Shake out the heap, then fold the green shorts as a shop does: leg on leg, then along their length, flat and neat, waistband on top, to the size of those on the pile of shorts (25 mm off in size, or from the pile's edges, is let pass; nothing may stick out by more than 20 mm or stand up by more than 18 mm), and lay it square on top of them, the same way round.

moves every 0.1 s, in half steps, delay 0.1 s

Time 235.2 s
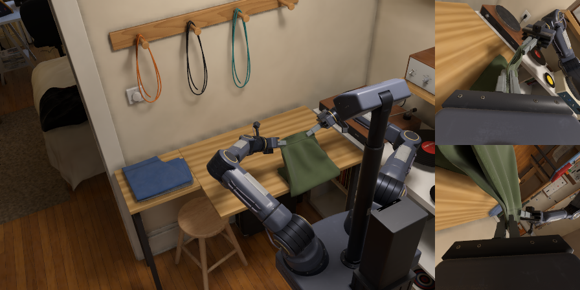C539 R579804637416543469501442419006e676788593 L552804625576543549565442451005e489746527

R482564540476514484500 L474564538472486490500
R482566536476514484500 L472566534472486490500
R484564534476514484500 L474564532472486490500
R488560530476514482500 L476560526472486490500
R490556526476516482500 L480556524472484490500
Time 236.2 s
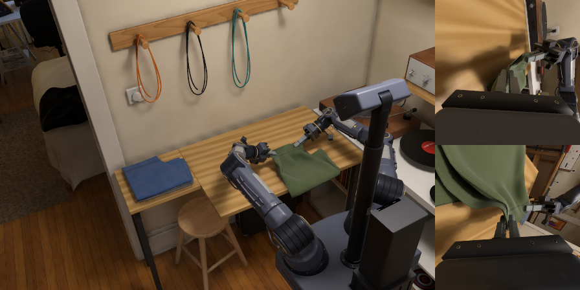C539 R571832651421551467467418453006e653794602 L544832639574551544558418499005e499766544

R504522508490508490500 L488522502486490496500
R506510502496506494500 L490510500
hold
R508502502500502498500
hold
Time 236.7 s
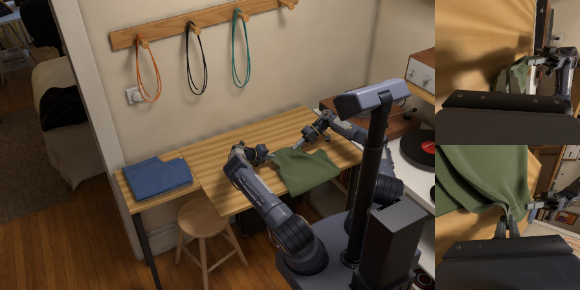C539 R570836652422553467461417461006e651795602 L544836640574552543555417508005e500768546

hold
R508500500
hold
R506502504 L490502500498496500500
R502504508500504498500 L488504504
R498506512498506498500 L488508510498494502500
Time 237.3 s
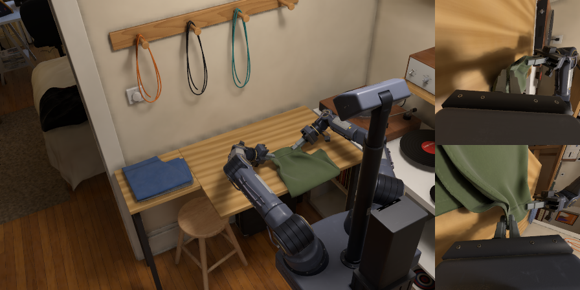C539 R569837653422552467461417461006e649795602 L543837641573552543554416509005e501769546

R498508514498508498500 L488508512498494502500
R498512514500508498500 L488510512498492500500
R500514512500506496500 L488514510498492500500
R500516512500506496500 L488516508498494502500
R500518508500506496500 L488518506498494502500
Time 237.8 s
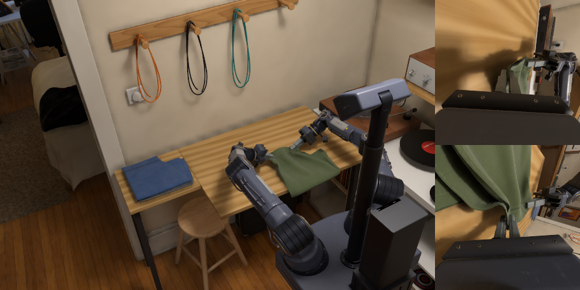C539 R568840657421553470457417465006e645797603 L542840645571553546553417513005e503772548

R502516506 L490516502498496502500
R504510504500504498500 L492512500498496502500
R506506502
L494502498
hold
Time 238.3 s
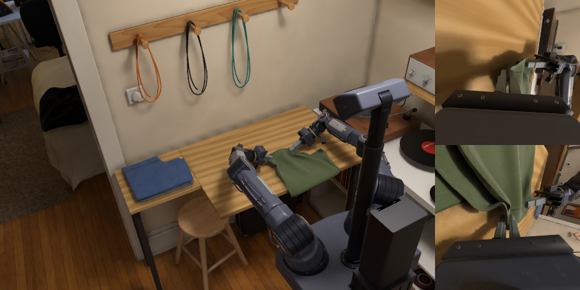C539 R567843658421554471456417466006e644798603 L541842646570554546553417515005e503774548

hold
R500498496500500500500 L500498498500500500500
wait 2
R502498498
hold
R500498496 L500498498500500500500
hold
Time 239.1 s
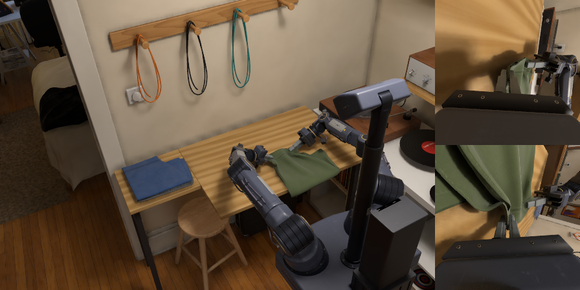C539 R567843657421554471456417466006e644798603 L542842646571554546553417515005e504775549

hold
hold
R500498498500500500520 L498498496500500500521
hold
hold
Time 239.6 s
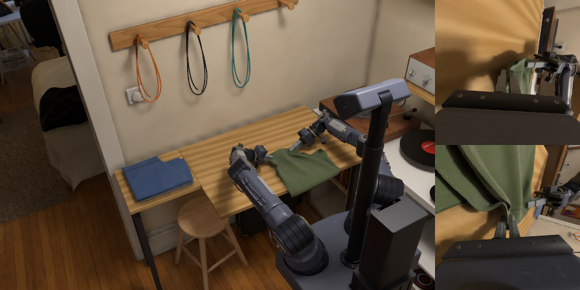C539 R567843657421554471456417466015e643798603 L542843646571554546553417515005e504775549

hold
hold
hold
R502496498 L498496496
R512494502 L486496492500498500500
R526490508502502498500 L472494486500498502500
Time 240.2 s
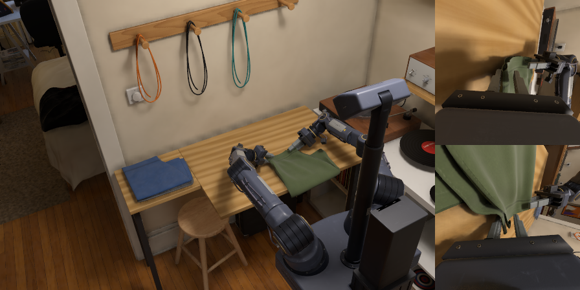C539 R568842658421554471456417466026e643798603 L540842645570554546553417516026e503774548

R538482512 L462488480500498502500
R544474512500500500503 L460478476
R544466506500500500500 L462470472
R544462500502500500500 L468464472500500500503
R538464494514494502500 L478466476500494500500
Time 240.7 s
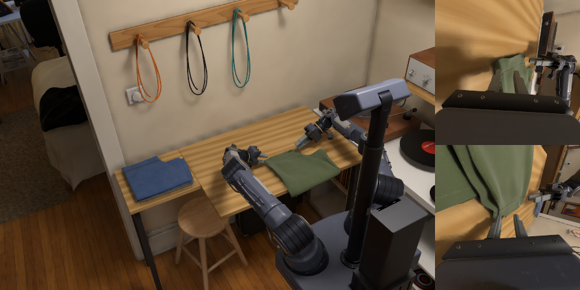C539 R578837661421554472455417466026e649793603 L531838640569555547554417516026e496767543

R526472490526488506500 L492474482498490498505
R520476488532486506500 L498478484498488498500
R518476488534488506503 L500480484498486498506
R518476488534486508500 L500478484498486500500
R518478488532486508500 L500480482498488500500
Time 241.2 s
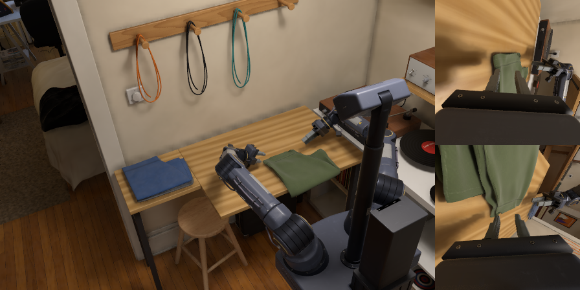C539 R585829659421557478465428439032e663790599 L530831635564555554551417524032e493757537

R516480488534486508500 L502482482500486498500
R514480488534486506503 L502484482500486498503
R514482488532486506500 L502484482498486500500
R514482488532488508500 L504484482498486500500
R512484486534488508500 L504484482498486498500
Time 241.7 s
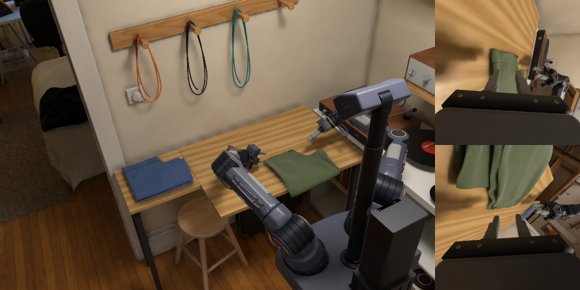C539 R589825657419557485477446419035e673789595 L530827632558555560547417530035e490750531

R510484486534486506503 L504486482498488498500
R510484486532486506500 L504488480498488498500
R510486486532486508500 L504490482498486498504
R510488486532486508500 L504490482500486500500
R508490486534488506503 L504490484500486500506
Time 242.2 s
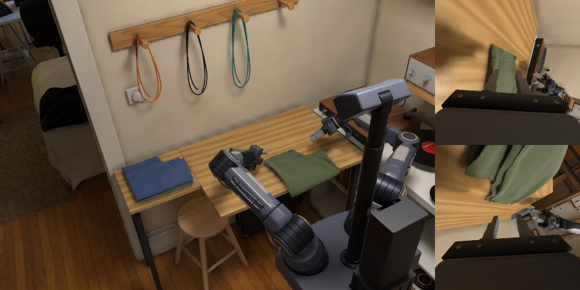C539 R592822653417555492491473404038e681791590 L531824627551555566542417538035e488745526

R506490486532488504500 L504490484498486498500
R506490486532488502500 L504490486498486498507
R506492486534490498500 L506492486500484498500
R506494486534492494504 L508492486502482498500
R508494488534492492500 L508492488502482498500
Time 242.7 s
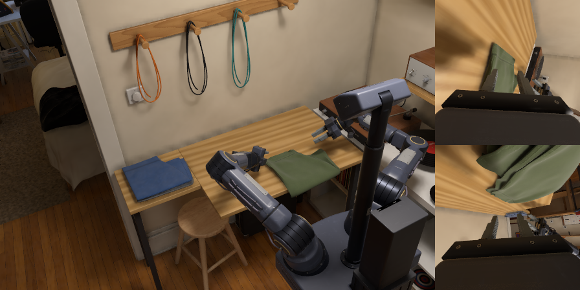C539 R594820650417555500502503400045e688791585 L533822624542555572535417543043e484745521

R508494490534492492500 L508492490502482496504
R506494490534492492500 L510494490502482496500
R506496488534492492504e520504480 L512492490502482498500
R506494486534492492500 L514492490502482498500e478542496
R506494488534492492500 L514492492502482498504e482546500
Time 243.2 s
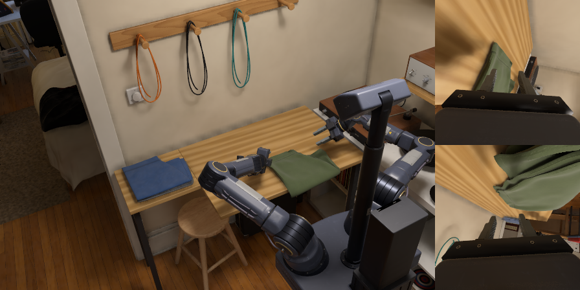C539 R596819648421559513511534407049e693790580 L536820622530553579525416547047e477754518

R504494490534494492500 L514494492502482498500
R504494490534494492504 L516492494502482496500
R506494488534492492500 L518492494502482496500
R504494488534492492500 L520494494502482498504
R504496488534492492500 L520496494502482498500
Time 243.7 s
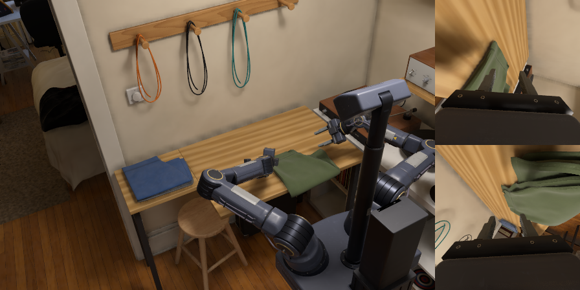C539 R598817645424559528521563425053e698789574 L541819620516552584514414550055e476763521

R502496486534492492504 L520494494502482496500
R502494488534492492500 L522494496502480496500
R502494488534492492500 L522496496502482498504e520520532
R502496488532494494500 L520496496500484498500e520518530
R500496488530494494503 L518498496500484498500
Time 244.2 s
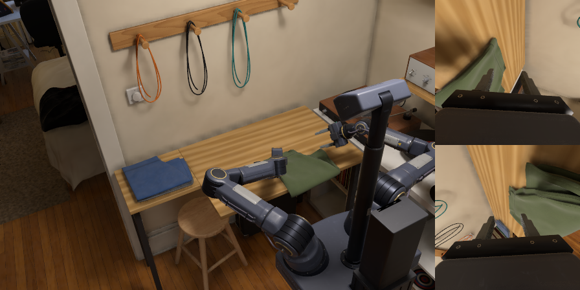C539 R598817643426553540531581450057e702789569 L546818620503551586503414550059e481768529

R500496490524494494500 L516498496502486498500
R498496492518496496500 L512498496502490498500
hold
hold
hold
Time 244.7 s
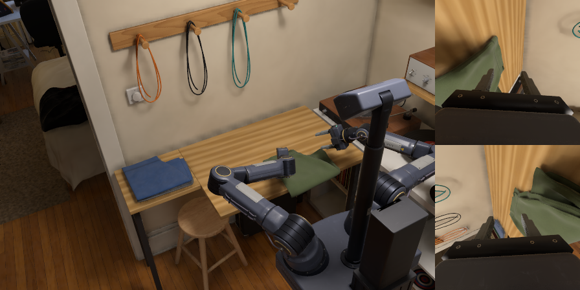C539 R598816641426550545535586462060e704789567 L549818619498550587498413550059e484769533

B496501500
B485502500
B469504500
B455506500
B448508500
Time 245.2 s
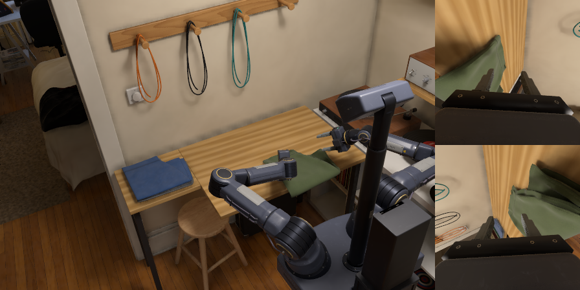C539 R601817633426550545534586462060e708789556 L552818611498550587498413550059e488769521

B446508500
B452507500
B462506500
B478504500
hold
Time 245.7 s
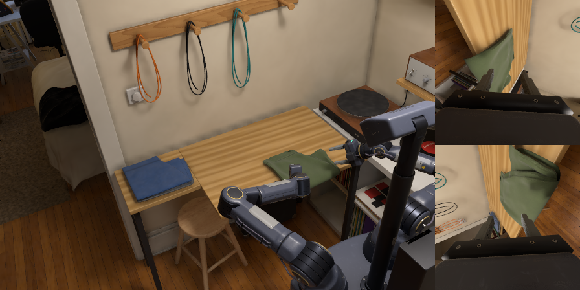C539 R609816609426550545534586462060e714789535 L560817587498550587498413550059e494769500

hold
hold
hold
hold
Re500480502
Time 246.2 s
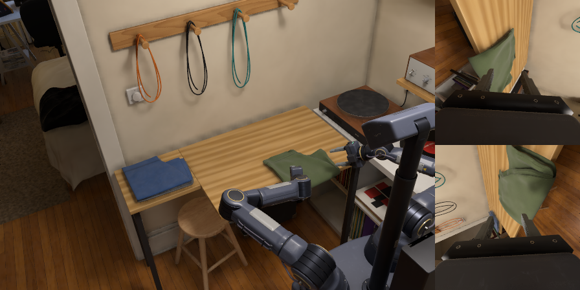C539 R609816609426550545534586462060e715789535 L560818587498550587498413550059e494769500

R498498498e500444506
Re496418506
Re490412506 L498500498
Re488422504
Re486436504
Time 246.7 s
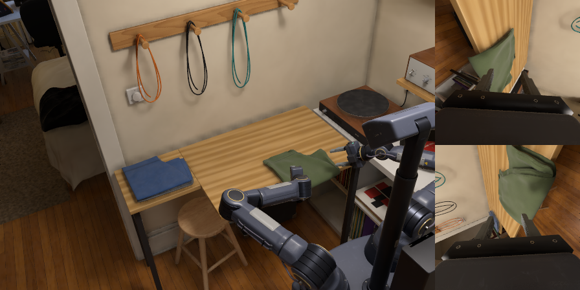C539 R609816609426550545534586462060e713770536 L560818587498550587498413550059e494769500

Re482444506
Re482456506
Re486466504
Re488474504
Re488474504
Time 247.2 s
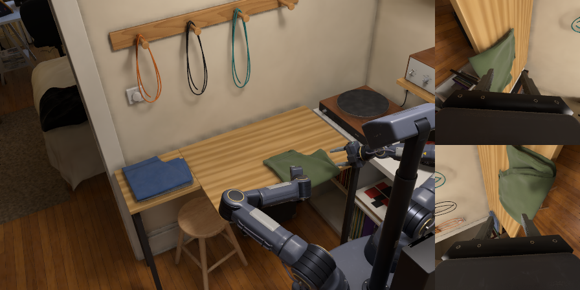C539 R609816609426550545534586462060e709759537 L560818587498550587498413550059e494769500

Re488478504
Re488482504
hold
R500498498
hold
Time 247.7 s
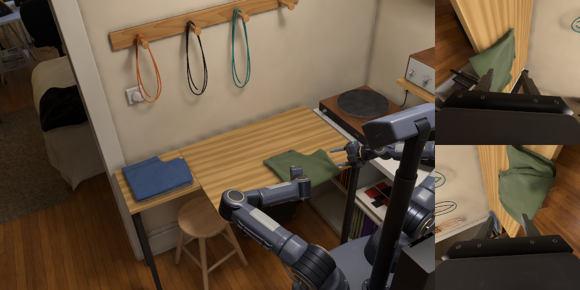C539 R609816609426550545535586462060e707755537 L560818587498550587498413550059e494769500

hold
hold
Le508474502
Le524434504
Le538410504
Le546408502
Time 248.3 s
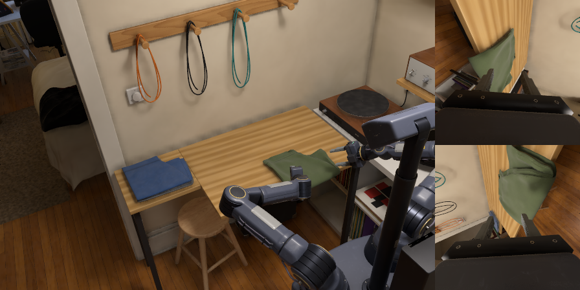C539 R609816609426550545534586462060e707755537 L560818587498550587498413550059e499758501

Le550412500
Le556420500
Le560428500
Le562436500
Le564442500
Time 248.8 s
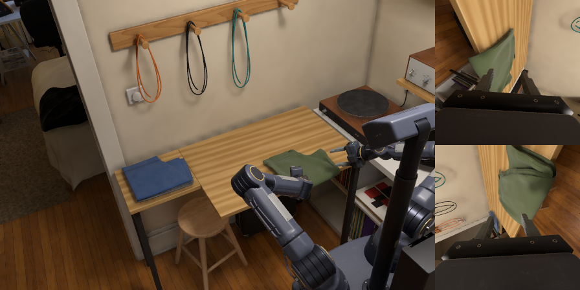C539 R609816609426550545534586462060e707755537 L560818587498549587498413549059e514738501

Le566448500
Le568454498
Le570460498
Le568466498
Le548478498
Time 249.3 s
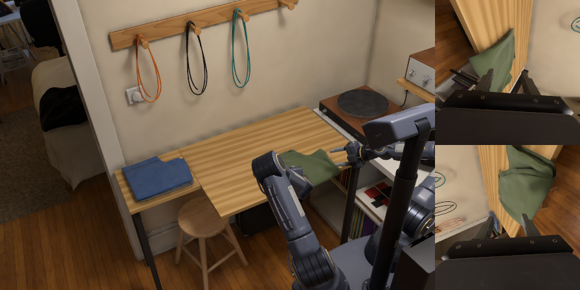C539 R609816609426550545534586462060e707755537 L560818587498550587498413550059e531726500

hold
hold
hold
R504506494502504500503 L510506494502496500504
R510514490506508502507 L520514492506492502508
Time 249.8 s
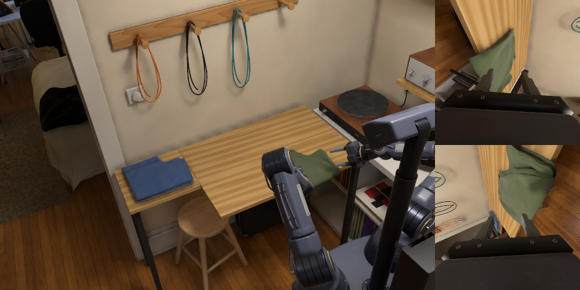C539 R609816609426550545534586462060e707755537 L560818587497550587498413550059e534725501

R518524484510512504500 L530522490510490502500
R522530482512516504507 L536530488512486502514
R520536484514520504500e504510500 L536538488512484502500
R516542486516520504504e496510512 L534542490512484502503
R510544490516518504500e496524520 L526544494512484502500
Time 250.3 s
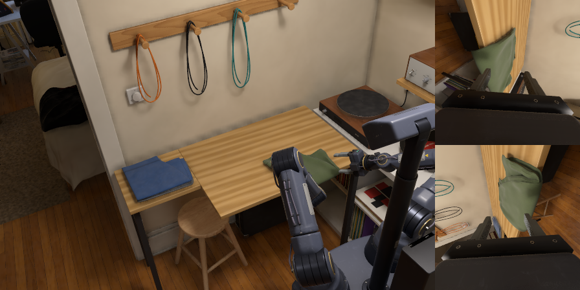C539 R614826606433541562525591468076e710759536 L569827585485541590494409540076e546735511

R510548492514518504500e496542524 L520548496512484502500
R508552494510516504500 L512550498512486502500
R506556496510514504503 L510552498510488502503
R506556500510514502500 L508552500508490502500
R504552500508512502500 L506550498508492502500
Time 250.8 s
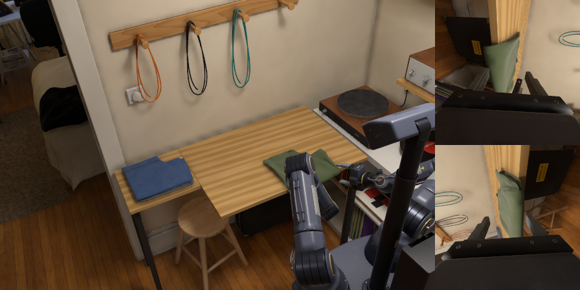C539 R616839605440532574518595474079e709774541 L573840585474532591491405531079e557752521

R500542498508510502500 L502540498508492502500
R500532498 L500528498
R500518498502504500500 L500514498502498500500
hold
hold
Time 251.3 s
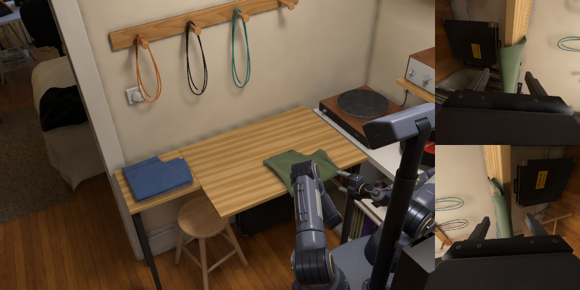C539 R617848605445528579516596477079e709784543 L573848585469528591491404526079e560760524

hold
R494500504502502500500 L496506504502498500500
R490502512504504502500 L494514512504496502500
R486502520504506502500e488526512 L490518520504494502500
R482500526504508502500 L486516526504492502500
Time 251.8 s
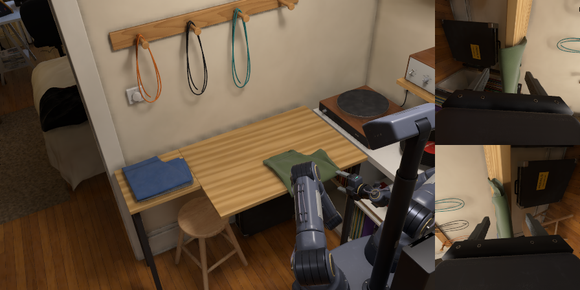C539 R616849607447526580514597478079e707787544 L573850587467526591491403525079e561764525

R476500532 L482510532
R476498536 L480502538502498500500
R476498534 L480498538
R478498532 L482498534
R484498526 L486496528
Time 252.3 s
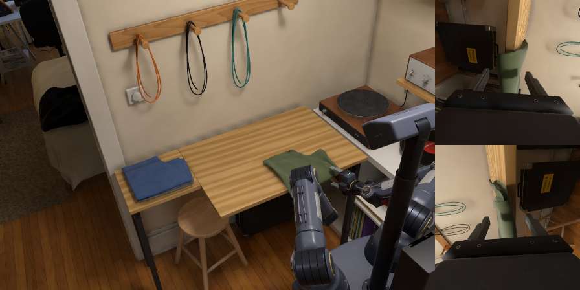C539 R609849616449525582513597479079e700789551 L568852597464524590491403523079e559768525

R488496520 L490496522
R494496510 L494498512
hold
hold
hold
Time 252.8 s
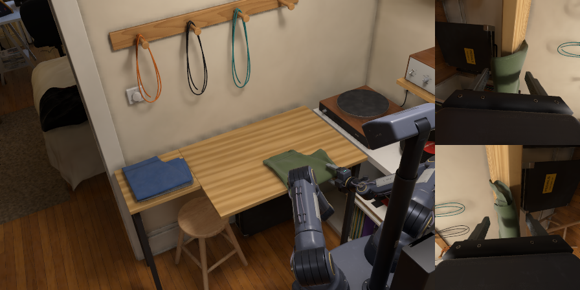C539 R608849620449525582513597479079e699789553 L566852601464524590491403523079e558768526

R500494498500500500460 L498490498500500500460
R498490498502500500460 L498482498500500500460
R498486498502500500460 L500476498500500500460
R498486498500500500460 L500478498
R500486498500500500460 L500478498500500500460
R498488498500500500460 L500480498500500500460e506484496
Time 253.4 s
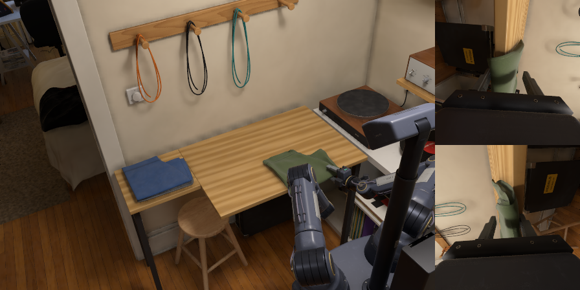C539 R607846620449524582513597479039e699787553 L566848601464525590491403523053e558764525

R500492498500500500461 L500486500502500500460
L498492500502500500490
L498496498500498500465
hold
hold
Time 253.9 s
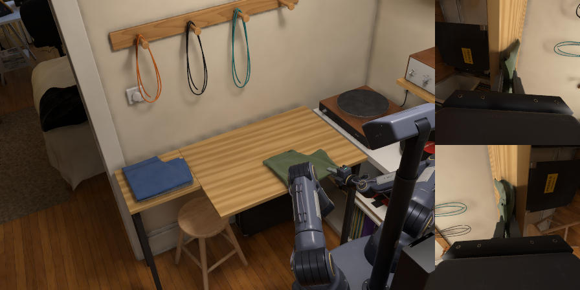C539 R607845620449524582513597479008e699786553 L566845601463525590491403523013e558762524

hold
hold
hold
R498484502502500502500 L496486502502500500500
R496470506504500502500 L494472506504500500500
R492456510506500502500 L492456508506500502500
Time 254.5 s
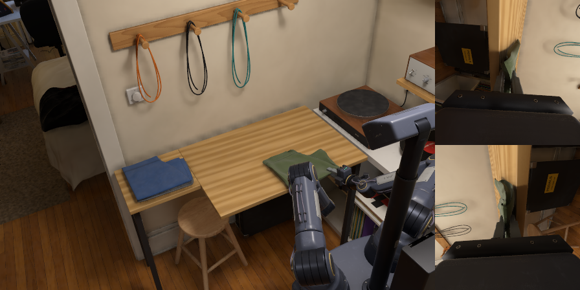C539 R607844621448523582512597480008e699785553 L566844602463524590491403522011e558761524

R490448512506500504500e500484502 L492446512508500504500
R490438516508500506500 L490438516510500504500
R490436520508500506500 L488436520510500504500
R486434522510500504500 L486434522510500504500
R486434524510502504500 L484434524510500504500
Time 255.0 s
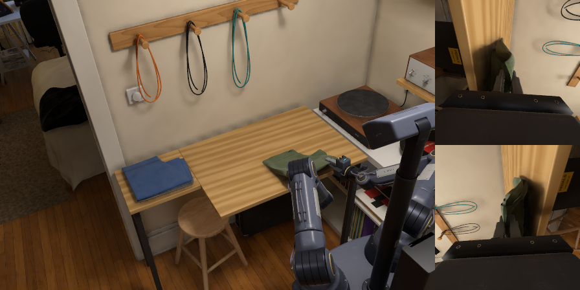C539 R605829626448516584508599486008e698778553 L564829607463516592494401515011e556753521

R486438528510502506500 L484440526510500504500
R482436532510500506500 L482438532510500504500
R482440532510500506500 L482440532510500504500
R482440532510500506500 L482440532510500504500
R482440530510500506500e488492508 L482440530512500504500
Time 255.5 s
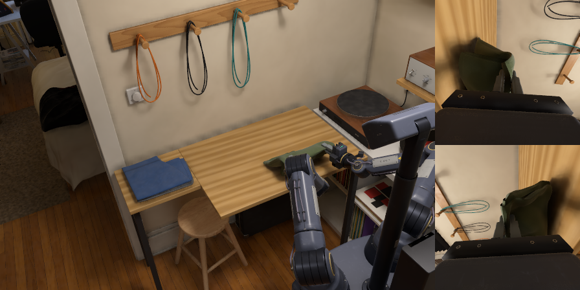C539 R600813634447506585503600494008e694773556 L559813615463507593498400507011e554748519

R486438526510500506500e490494506 L484438526512500504500
R486432520510500506500e492488504 L484434518510500504500
R484428514510500506500e490480504 L484428512510500504500
R480426508510500506500e486480506 L480426508512500504500
R478428502510500506500 L476428502512500504500
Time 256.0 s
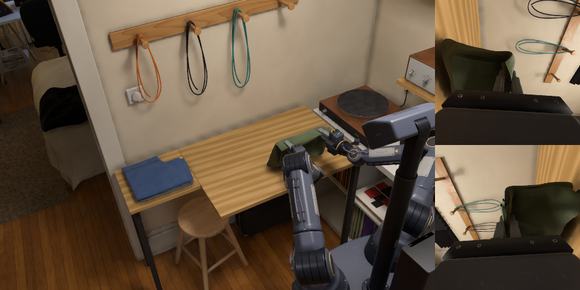C539 R596796641447497585498600503008e691768557 L555796621463497593501400497011e552742516

R476440496510500506500 L474440496510500504500
R472452490510502506500 L472450490510500504500
R466464484 L466464484508500502500
R460470476504500502500 L458472478506500502500
R450474470504500502500 L448476472
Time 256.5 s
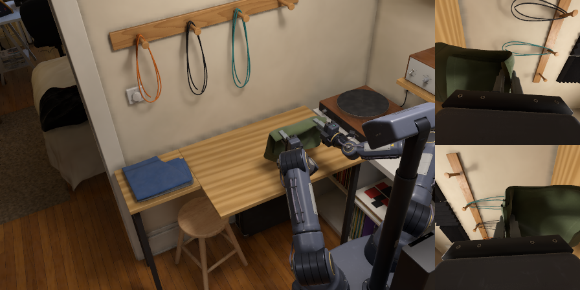C539 R588783639448489585494599509008e686763559 L547783620463489592504401490011e546735512

R444480468 L442480470504500502500
R438484466 L438484468
R440488468502500502500 L438488468
R452494472504500502500e460486514 L448492472502500500500
R474496484e474482506 L460494478
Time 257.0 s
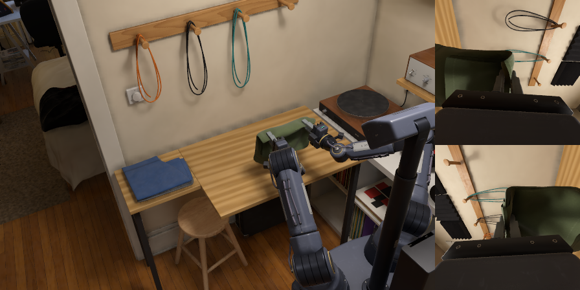C539 R574779631448487584492599511008e674760563 L532779612463487592505401488011e537730506

L478496486
L492496492502498500500
L496498496
hold
hold
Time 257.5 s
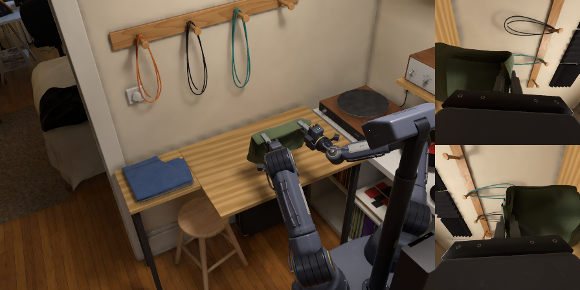C539 R571779630447486584492599512008e673758564 L529779610463487592505401488010e536729505

hold
R506498500
hold
hold
hold
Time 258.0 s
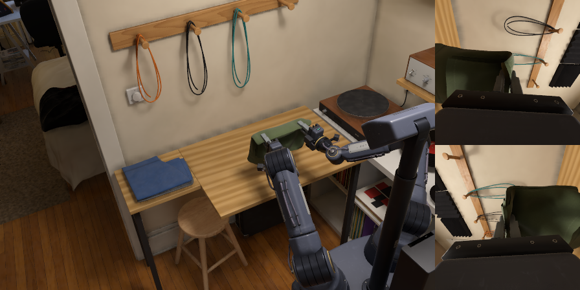C539 R571779630447486584492599512008e673758564 L529779610463487592505401488010e536729505

hold
hold
hold
hold
hold
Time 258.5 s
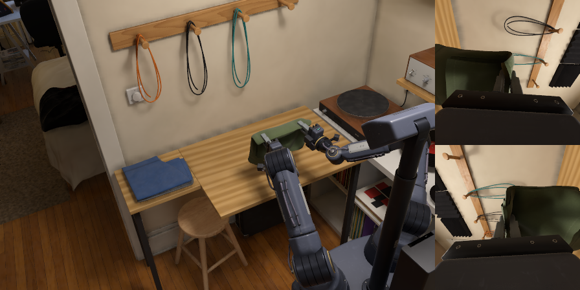C539 R571779630447486584492599512008e673758564 L529779610463487592505401488010e536729505

hold
hold
hold
hold
hold
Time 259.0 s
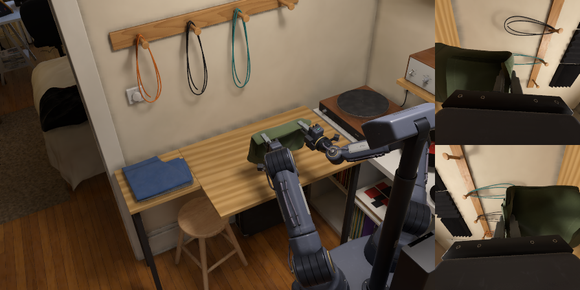C539 R571779630447486584492599512008e673758564 L529779610463487592505401488010e536729505

hold
hold
hold
hold
hold
